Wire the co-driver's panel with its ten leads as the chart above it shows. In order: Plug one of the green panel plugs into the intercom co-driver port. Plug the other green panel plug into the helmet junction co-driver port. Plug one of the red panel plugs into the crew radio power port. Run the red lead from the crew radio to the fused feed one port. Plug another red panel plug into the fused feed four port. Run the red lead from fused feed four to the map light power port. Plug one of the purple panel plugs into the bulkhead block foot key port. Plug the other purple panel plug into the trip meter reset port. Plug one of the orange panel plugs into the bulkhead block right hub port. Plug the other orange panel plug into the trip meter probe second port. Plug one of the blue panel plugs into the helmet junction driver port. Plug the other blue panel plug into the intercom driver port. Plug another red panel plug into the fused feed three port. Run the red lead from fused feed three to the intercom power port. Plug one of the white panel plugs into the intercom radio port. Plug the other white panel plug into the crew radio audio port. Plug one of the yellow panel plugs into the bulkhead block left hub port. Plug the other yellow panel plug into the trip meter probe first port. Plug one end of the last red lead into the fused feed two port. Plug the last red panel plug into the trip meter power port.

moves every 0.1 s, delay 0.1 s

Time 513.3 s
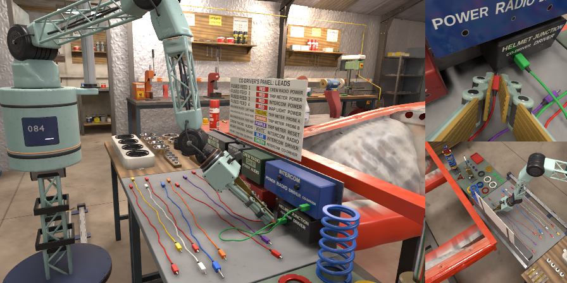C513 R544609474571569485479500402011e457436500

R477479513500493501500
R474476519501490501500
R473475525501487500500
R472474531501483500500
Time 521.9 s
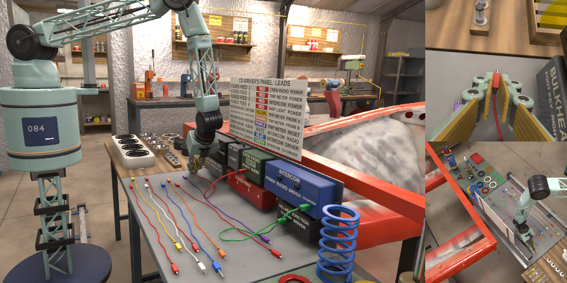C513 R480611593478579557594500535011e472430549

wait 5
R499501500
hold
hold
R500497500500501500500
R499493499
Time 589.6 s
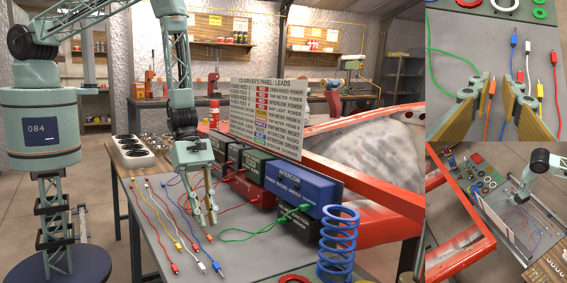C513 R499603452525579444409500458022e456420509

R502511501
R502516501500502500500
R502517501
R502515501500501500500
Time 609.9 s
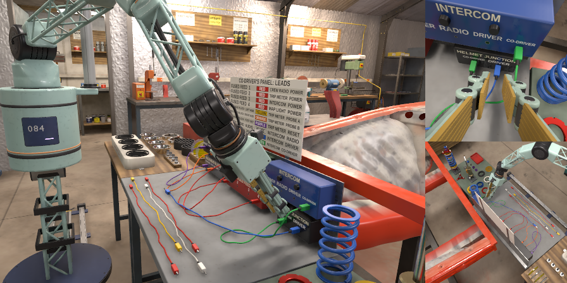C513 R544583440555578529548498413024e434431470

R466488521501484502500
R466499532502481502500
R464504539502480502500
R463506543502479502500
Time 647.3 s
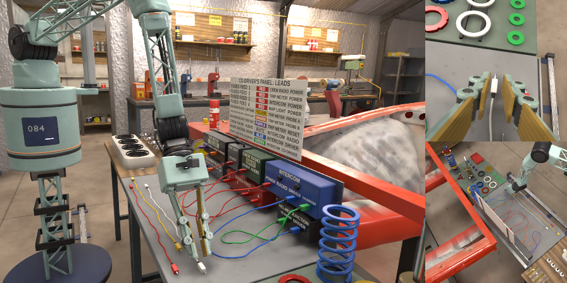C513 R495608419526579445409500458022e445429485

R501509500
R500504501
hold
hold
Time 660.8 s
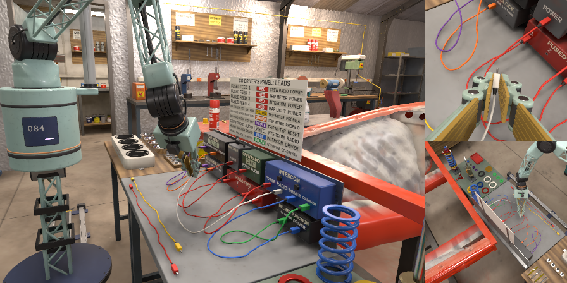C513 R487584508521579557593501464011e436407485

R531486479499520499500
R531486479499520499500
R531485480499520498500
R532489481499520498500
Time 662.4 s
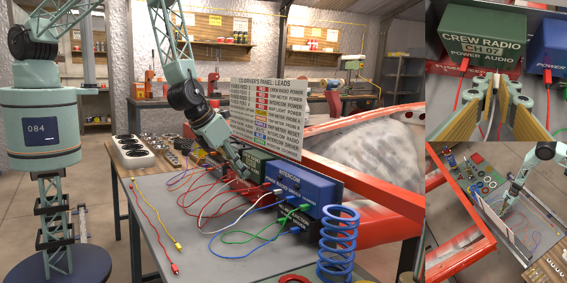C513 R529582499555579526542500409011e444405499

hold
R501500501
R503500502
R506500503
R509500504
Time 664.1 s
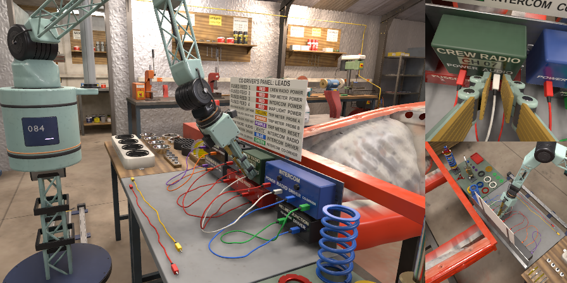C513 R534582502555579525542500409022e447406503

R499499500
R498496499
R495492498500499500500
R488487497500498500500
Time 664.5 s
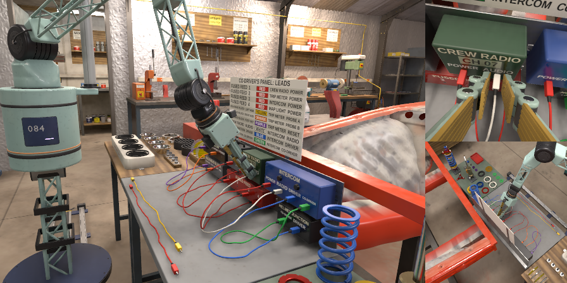C513 R534582502556579526541500409022e447406502

R481484497500497500500
R472484502500493500500
R465489508500489501500
R460498516501486501500
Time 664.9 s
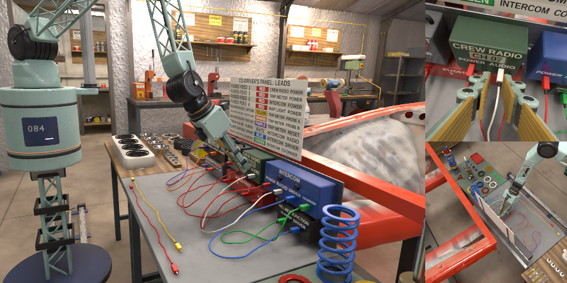C513 R526575501555579528546499411022e442399500

R455505523501483501500
R452510526501482501500
R452511528502481501500
R452511529502480501500
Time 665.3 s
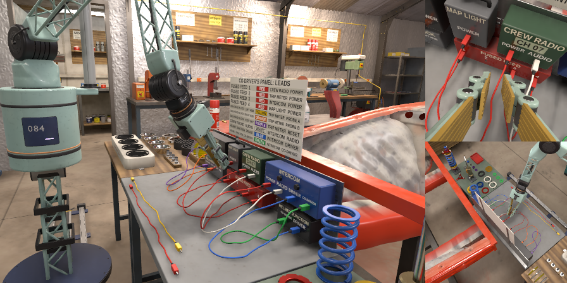C513 R505576511546579540567498426022e437397495

R452512529502480502500
R451512529502480502500
R451512528501481502500
R452512528501481502500
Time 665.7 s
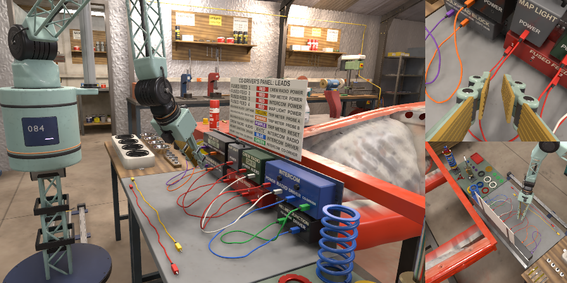C513 R487581522536579550583498444022e437398493

R452511529501480502500
R452512529501480502500
R451511529501480502500
R451511528501480502500
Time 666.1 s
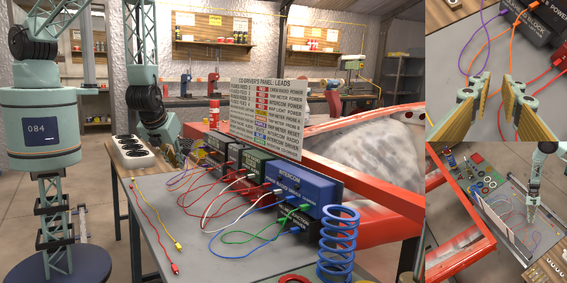C513 R466585534521579557595498468022e438401492

R452512528501481502500
R452512528501481502500
R451511528500480502500
R451511528500480502500
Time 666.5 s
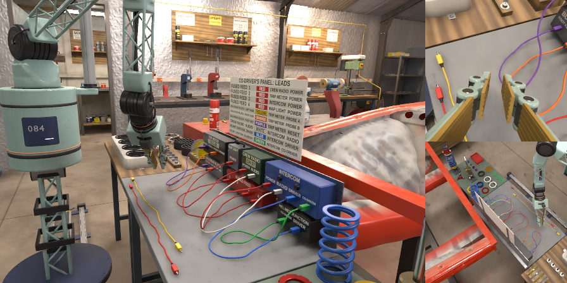C513 R445590546505579561600498494022e441405494

R452512529500481502500
R456514527500482502500
R461515524500482502500
R470516520500485502500
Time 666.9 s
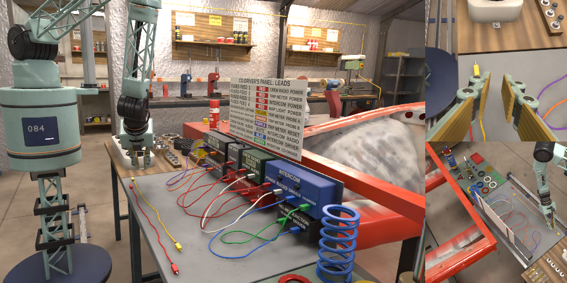C513 R423596559487579560597498524022e449413501

R480516515499488502500
R488514510499492502500
R495510506500495501500
hold
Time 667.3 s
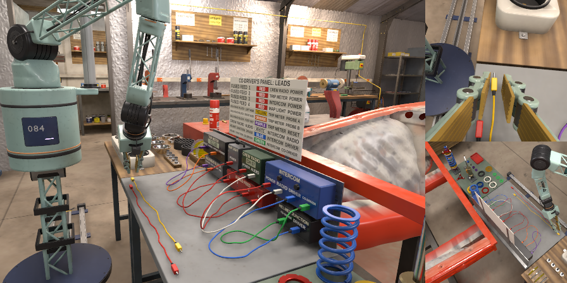C513 R415602565477579557593500538022e455420507

hold
R500501500
R500501500
hold
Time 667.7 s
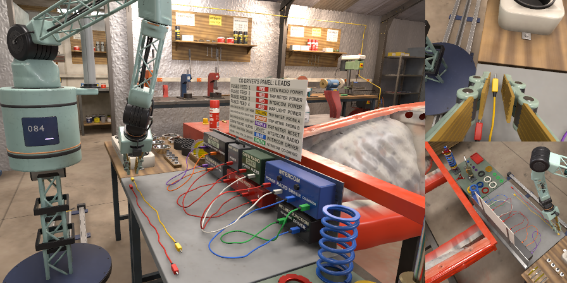C513 R415603565476579557592500539022e455420507

hold
R500505501500498500500
R500510503500496500500
R500515503500496500500
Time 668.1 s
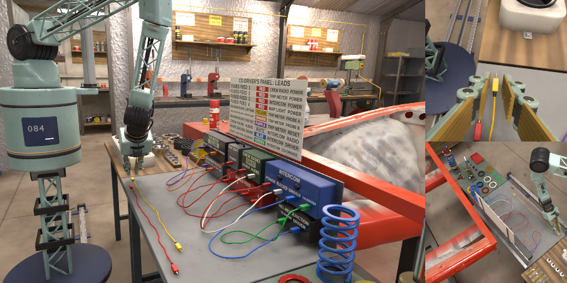C513 R415605565474579556591500542022e457423508

R500518503499496500500
R500515501
R500510500
R500504499
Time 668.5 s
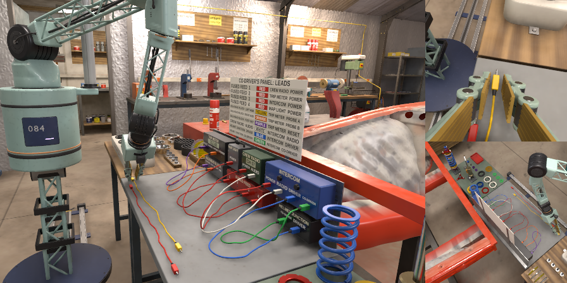C513 R415611566472579555589500545022e459428510

hold
R500500500500500500500
R499500500500500500478
R500500500
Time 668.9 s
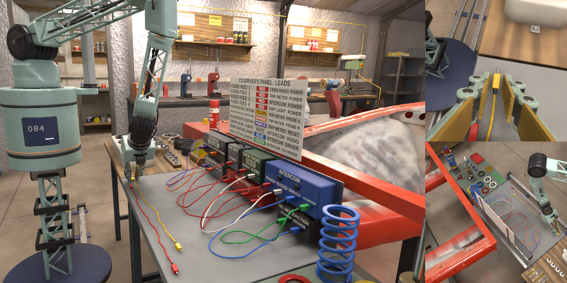C513 R415612566472579555589500545022e460429510

hold
hold
hold
hold
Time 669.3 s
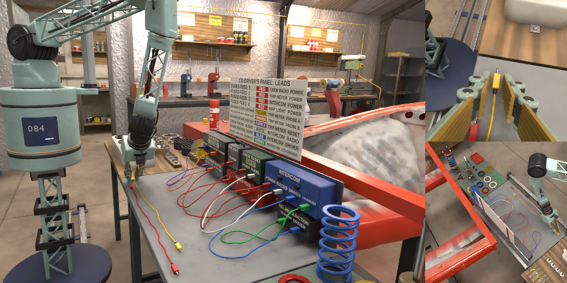C513 R415612566472579555589500545021e460429510

hold
hold
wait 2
R500497500
R501493500500501500500
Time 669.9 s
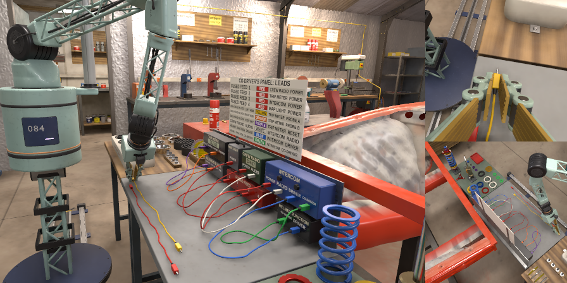C513 R415611566472579555589500545011e460429510

R503488500500504500500
R507485499500506500500
R513483498501509500500
R520482498501512500500
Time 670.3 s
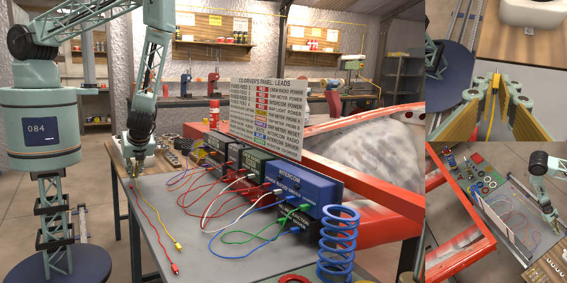C513 R417607566475579556591500540011e458424509

R526484497501515500500
R530486496501517500500
R534487495501518499500
R534487495501519499500
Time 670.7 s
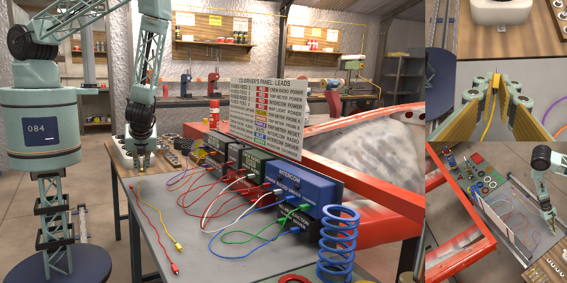C513 R429599564488579560598501517011e453414507

R534487495501519499500
R534487495501519498500
R534487496501519498500
R534487495500519498500
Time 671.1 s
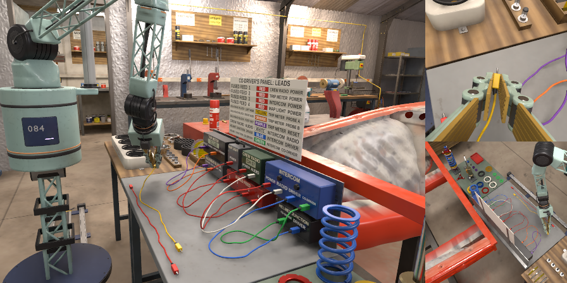C513 R444593562505579561600501490011e450408506

R534487495500519499500
R534487495500519499500
R534488495500519498500
R534487495500519498500
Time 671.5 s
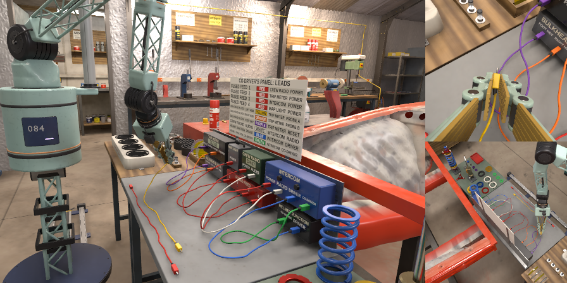C513 R458588560521579557593502463011e448402509

R534487495500519498500
R534487495500519499500
R534487496500519499500
R534487496499518499500
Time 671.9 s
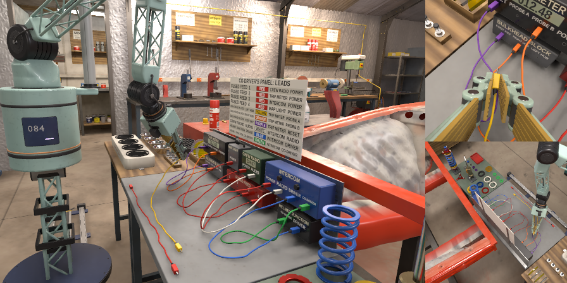C513 R473582558536579549579502439011e448396515

R534488495499518498500
R533490496499519499500
R531497498499518499500
R527506501499515499500
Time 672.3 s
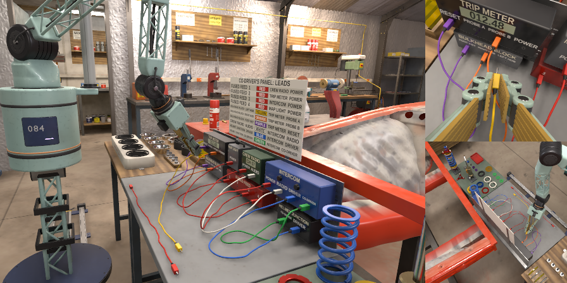C513 R487577556547579538561502421011e449392525

R522518503499513499500
R516527505499511499500
R509534507499508498500
R503537508499505499500
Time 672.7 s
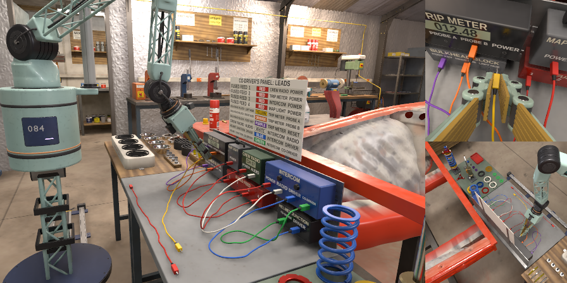C513 R496584558553579530548502412011e455399531

R500535510499504499500
R500530512
R501522512499502500500
R503516512
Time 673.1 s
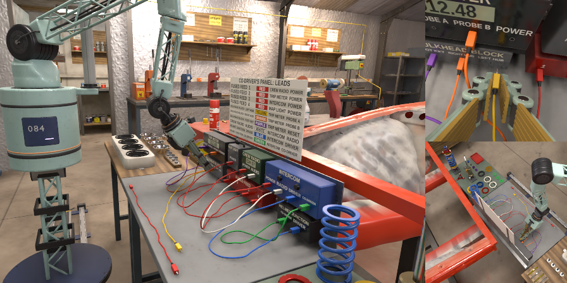C513 R497599562556579527542501409011e465417537

R502510510
R502505506
hold
hold
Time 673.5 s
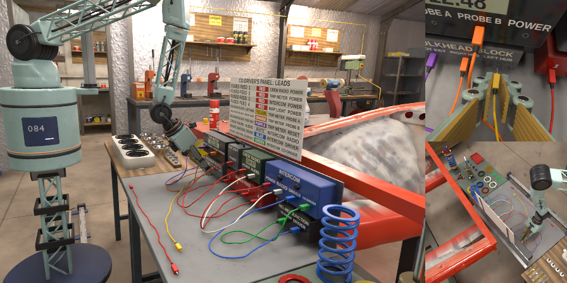C513 R498603566556579526542500409011e467419541

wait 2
R500500501
hold
R499500501
hold
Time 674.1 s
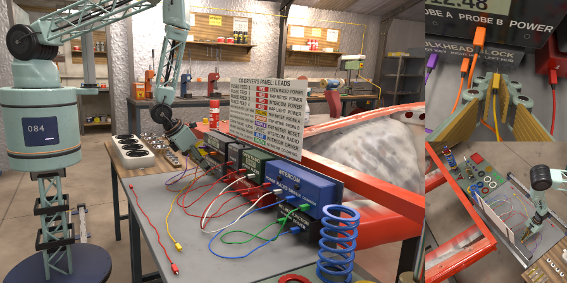C513 R498603566555579526542500409011e467419541

hold
hold
R502500501
R504500502
R507500503
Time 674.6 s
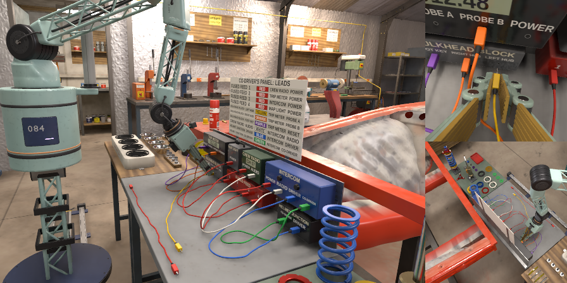C513 R498603566555579526542500409011e467419541

R509500503
R511500504
R512499506
R512500506
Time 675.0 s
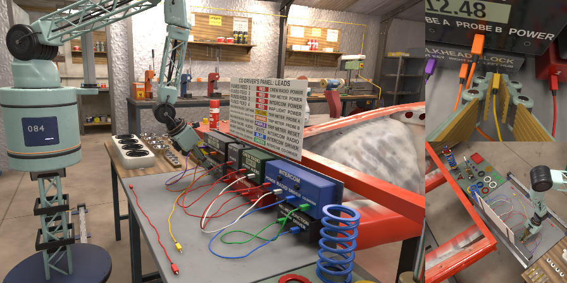C513 R502603568555580526542501409011e467418544

R510500505
hold
hold
R503500501500500498510
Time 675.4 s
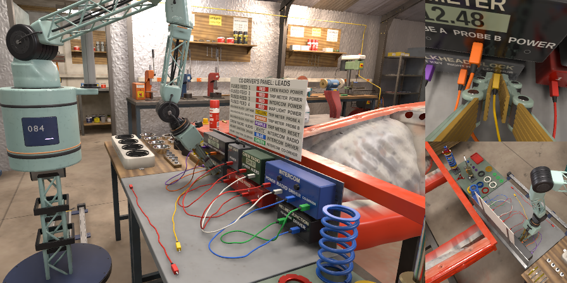C513 R503603569554580525542500409011e467418546

R502500501501500498511
R501500501
R500501500
hold
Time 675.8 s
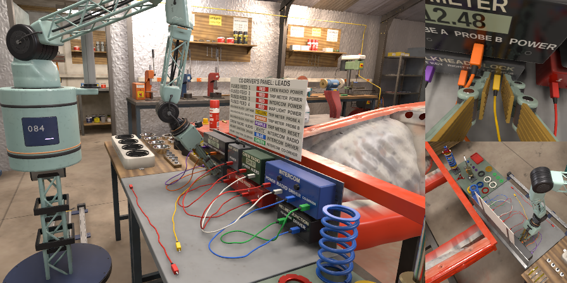C513 R504603569555579525542500409022e467418546

hold
R497497499
R494492497
R488483495500501500500
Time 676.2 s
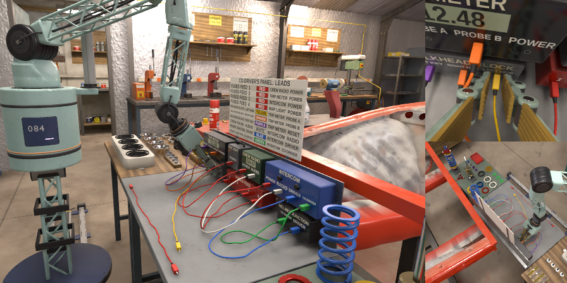C513 R503603569556579526542500409022e467418545

R483476493500502500500
R477467489500503500500
R474462486500504500500
R471462483500506500500
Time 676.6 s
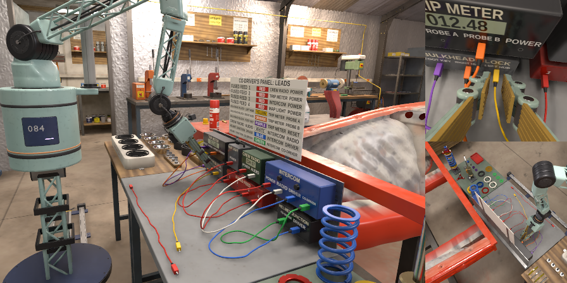C513 R496593565557579524539500408022e463409542

R472466479500509500500
R475474471500512501500
R478482464500514501500
R483491458500517500500
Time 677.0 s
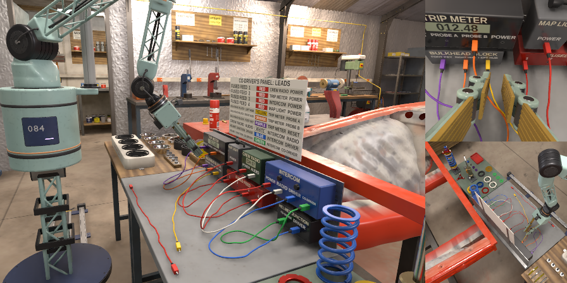C513 R483577554559579515524500403022e453393534

R487496453500519500500
R491499449499520500500
R494500447499520500500
R497501446499520500500
